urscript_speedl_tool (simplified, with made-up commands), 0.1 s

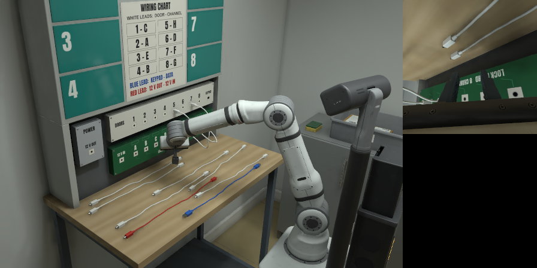R -106 694 1387, -13 68 72, -98 0 -19, 36. Base. Camera 774, 1 41 91, 100 -2 0

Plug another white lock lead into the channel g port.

speedl(in_tool([0.002, -0.068, 0.122, 0.24, 0.00, 0.22]), a=5)
rq_move(172)
set_base([0.000, 0.000, 0.00])
